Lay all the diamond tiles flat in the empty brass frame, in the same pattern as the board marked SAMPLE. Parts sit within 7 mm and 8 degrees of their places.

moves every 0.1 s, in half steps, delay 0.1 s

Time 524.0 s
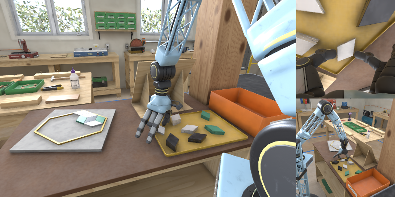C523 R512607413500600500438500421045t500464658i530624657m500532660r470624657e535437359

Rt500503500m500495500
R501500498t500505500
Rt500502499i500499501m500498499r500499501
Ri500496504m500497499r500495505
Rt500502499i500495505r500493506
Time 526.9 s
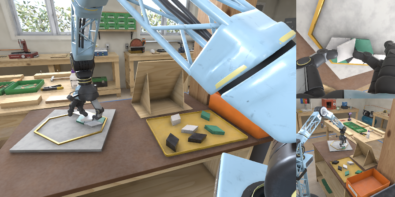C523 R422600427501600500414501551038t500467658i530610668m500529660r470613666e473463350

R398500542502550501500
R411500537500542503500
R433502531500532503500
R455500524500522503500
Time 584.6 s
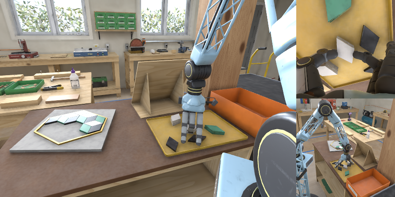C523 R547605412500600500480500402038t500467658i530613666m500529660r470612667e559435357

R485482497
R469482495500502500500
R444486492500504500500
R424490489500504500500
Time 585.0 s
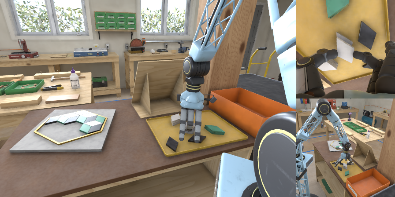C523 R544601411500600500479500402038t500467658i530611667m500529660r470611668e558432354

R403496487500506500500
R389498486500506500500
R382500489500506500500
R381500491499506502500
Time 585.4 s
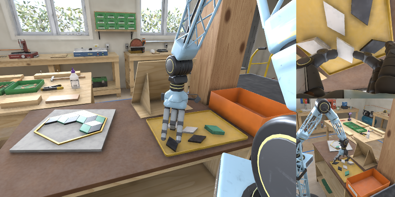C523 R524600409500600500475500403038t500467658i530611667m500529660r470611668e546432353

R381500491499506502500
R383498492499506502500
R382498496500508500500
R382500499500508500500e427518499
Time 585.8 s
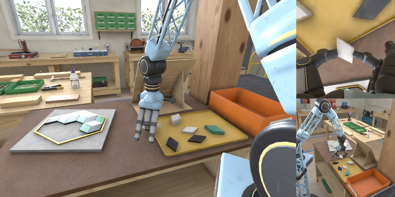C523 R498600408500600500470500405038t500467658i530611667m500529660r470611668e532434354

R381500501500506500500
R382498503502506501500
R382500506500506503500
R383500509500506503500
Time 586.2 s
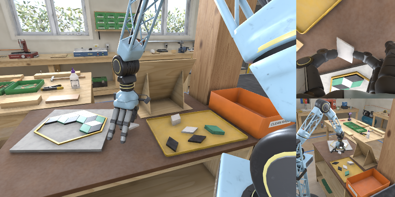C523 R472600408501600500465500406038t500467658i530611667m500529660r470611668e516438354

R383500512500506500500
R383500512500506500500
R383500515502508501500
R385500516502508501500
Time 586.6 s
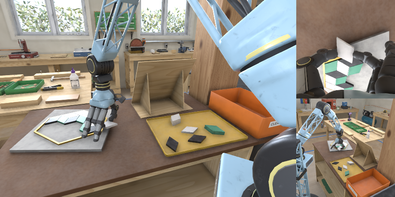C523 R447600411501600499460500408038t500467658i530611667m500529660r470611668e502446356

R386498518500506503500
R387500520500506503500e436550503
R399500521502506501500e437550502
R411500517502506501500
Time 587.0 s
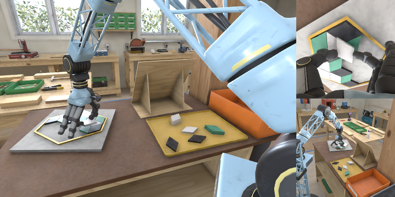C523 R424600415500600499456499410038t500467658i530611667m500529660r470611668e489457358

R434498516
R456500513502502501500
R476500505
hold
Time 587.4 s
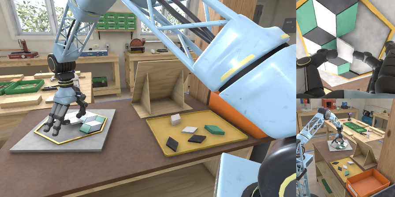C523 R406600419500600500452500412038t500467658i530611667m500529660r470611668e480465359

hold
hold
R500506497
R500512497499500502500
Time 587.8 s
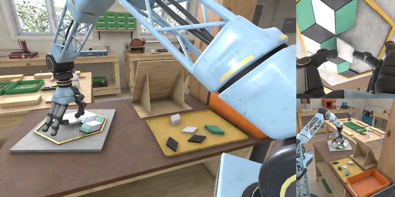C523 R405600419500600500452500412038t500467658i530611667m500529660r470611668e479466359

R501514498
R502512501498500499500
R500510500
R500508503
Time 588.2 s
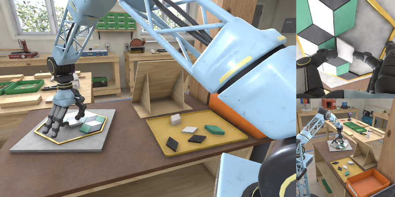C523 R405603419500600499452499412038t500467658i530611667m500529660r470611668e479467360

R504504505
R505500506
R502500504
hold
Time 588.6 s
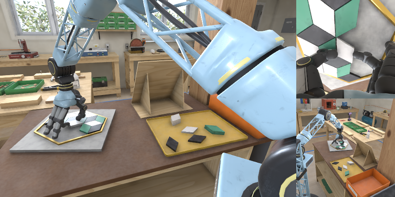C523 R406604420500600499452499412038t500467658i530611667m500529660r470611668e479468360

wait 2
R500500500t500501500m500498500r500503498
Rt500499500m500499500r500501500
Rm500501500
hold
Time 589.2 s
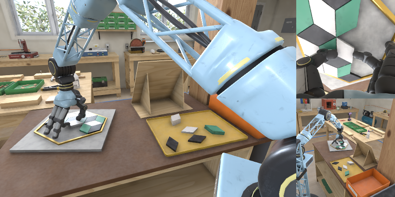C523 R406604420500600499452499412038t500467658i530611667m500529660r470612667e479468361

R500496500t500497500i500505497m500504500r500505496
R503492500i500509494m500504500r500509493
R516486495500502500500i500510493r500510492
R534482490500504500500t500499500i500507494r500508494
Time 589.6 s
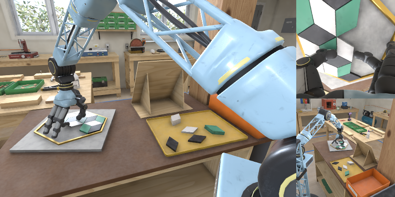C523 R406603420500600499452499412043t500465658i530616664m500532660r470616664e479468360

R555480485500506500500i500504496r500505496
R574486479500508500500i500504496
R596492473500512500500r500501499
R613496470500514500500i500503497
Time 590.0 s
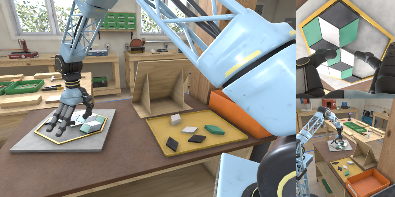C523 R417600417500600500448500414045t500464658i530620661m500533660r470624658e486459358

R619498468500512500500r500501499
R619500468498512499500
R618500467498514499500i500503497
R617500468500514497500i500503497e548456475
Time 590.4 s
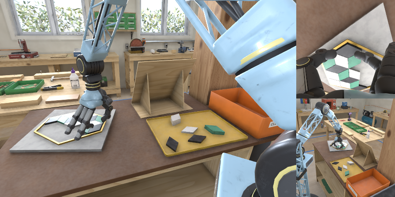C523 R442600409499600500440500420045t500464658i530619662m500533660r470625657e499446353

R618498469500512497500i500503497e546460477
R617500468498512499500i500507494e551464480
R619500468498514499500
R618500467498514499500i500508493
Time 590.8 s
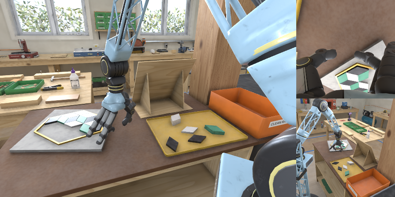C523 R468600402499600500433500426045t500464658i530618663m500533660r470625657e510437348

R617498468498512499500i500503497
R618500469498512499500
R619502468500514497500
R615504467500514497500
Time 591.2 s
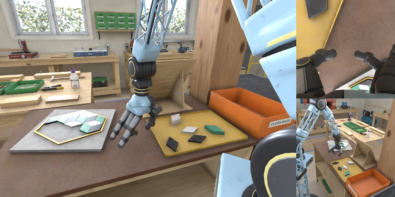C523 R494600395499600500425499433045t500464658i530624657m500533660r470625657e523430345

R604506472498512499500
R592508475498510499500
R570506482501508498500
R547504487501506498500
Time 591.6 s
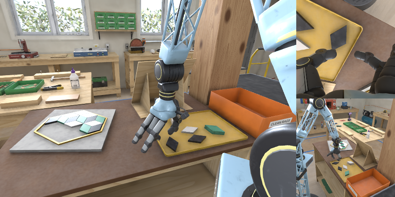C523 R517601388499600500420499441045t500464658i530624657m500533660r470625657e534427343

R522502494
R508502499498500499500
hold
hold
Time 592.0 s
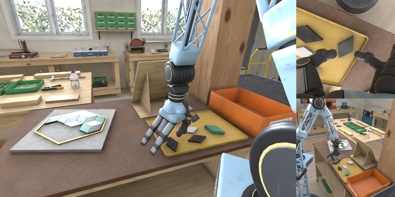C523 R523601386500600500418500443045t500464658i530625657m500533660r470625657e537426342

R498512499500494500500
R498522499500490500500
R500526500500490500500
R500524503500494500500m500498500
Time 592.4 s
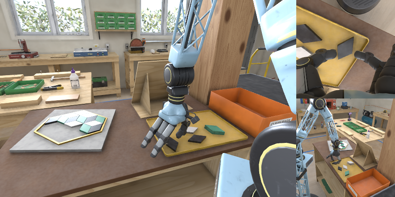C523 R523604386500600500421500439045t500464658i530625657m500533660r470625657e536428345

R500518500t500503500m500495500
R500510500m500495500
Rt500503500m500495500
Rt500505500m500499500
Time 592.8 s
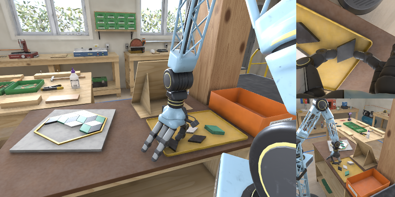C523 R523608386500600500422500437040t500466658i530625657m500530660r470625657e536430349

Rt500502499i500499501m500498499r500499501
Rt500502499i500494505m500497498r500496503
Rt500502499i500493506m500496498r500494505
Ri500492506m500496499r500494505
Ri500492506r500492506
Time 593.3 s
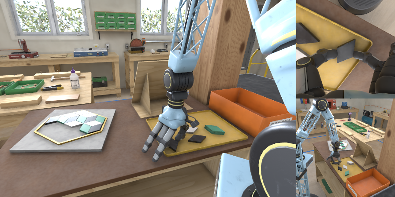C523 R523608386500600500422500437038t500467658i530620661m500529660r470621660e536430349

R500494500
R497486500i500495503r500495504
R486476502500502500500i500497502r500496503
R469470505500504500500
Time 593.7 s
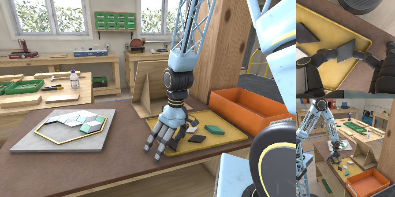C523 R523607386500600500422500437038t500467658i530612666m500529660r470614666e536429347

R447470509500508500500e468488472
R428474515500512500500
R407484519500516500500
R394496520500518500500
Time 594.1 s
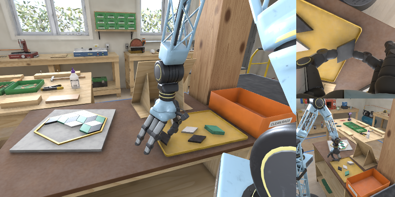C523 R512600388500600500419500442038t500467658i530611667m500529660r470611668e530427342

R387500520500518500500
R387500520500518500500
R389498521500518500500
R387500520499518502500
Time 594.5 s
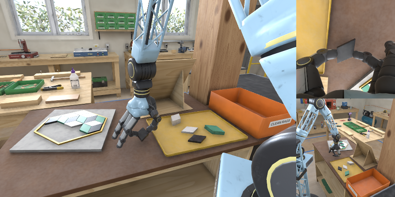C523 R488600393501600500411500454038t500467658i530611668m500529660r470611668e516431342

R387500520500518503500
R389500521502518501500
R389500521502518501500
R387500520500520500500e434534496
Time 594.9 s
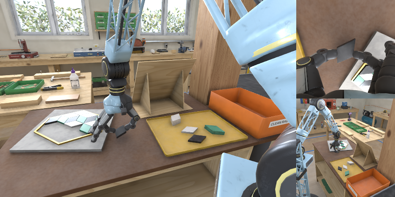C523 R464600398501600500406500467038t500467658i530611668m500529660r470611668e502437343

R389500521499520502500e433538494
R389500521500518503500e436540496
R389500521502518501500e440542498
R390498519502518501500
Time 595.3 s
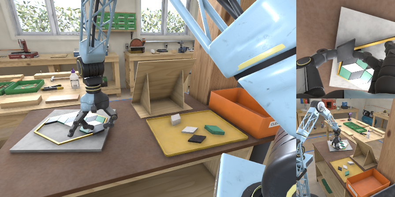C523 R439600403500600499402500482038t500467658i530611668m500529660r470611668e487445342

R399500516502516501500
R414500517502514501500
R436500513500510503500
R457500508500506503500
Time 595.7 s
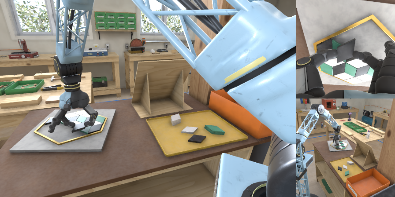C523 R418600407501600500400501495038t500467658i530611668m500529660r470611668e475455342

R479498505
hold
hold
hold
